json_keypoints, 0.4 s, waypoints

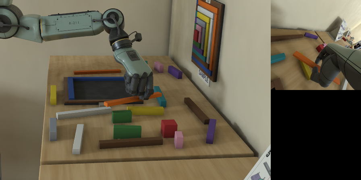R 508 242 51, 0 -1 -100, 97 -26 1, 6, tips 22 37 129, 24 70 131, 8 54 76, -14 51 67. Base. Camera 1295 -821 542, -57 75 -33, 79 61 5
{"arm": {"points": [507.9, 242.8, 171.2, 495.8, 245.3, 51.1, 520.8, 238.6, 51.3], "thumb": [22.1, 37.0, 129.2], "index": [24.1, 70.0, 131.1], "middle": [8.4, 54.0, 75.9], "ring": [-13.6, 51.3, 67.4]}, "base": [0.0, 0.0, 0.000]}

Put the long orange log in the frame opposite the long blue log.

{"arm": {"points": [443.7, 309.8, 170.5, 433.8, 308.6, 50.5, 453.5, 311.8, 50.5], "thumb": [22.4, 44.0, 125.7], "index": [25.3, 62.2, 127.1], "middle": [8.4, 53.2, 76.5], "ring": [-13.6, 50.9, 67.6]}, "base": [0.4, 0.0, 0.000]}
